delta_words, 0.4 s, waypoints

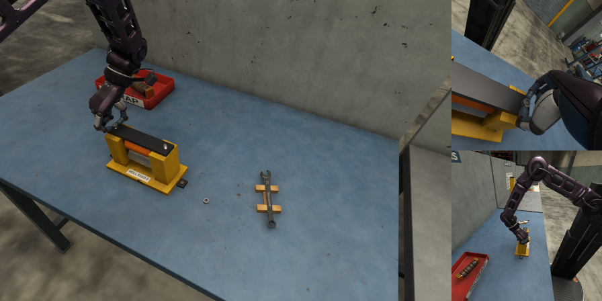R -258 453 495, 0 100 0, -66 0 -75, 7, tips 14 24 90, 15 52 91, 6 37 54, -8 34 48, -18 34 44. Base. Camera 573, 4 72 69, 100 -5 0

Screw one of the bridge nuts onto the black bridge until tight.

R near 3 ccw 54 close 1t500501500i500501500m500500502r500500501l501500501 B500500500
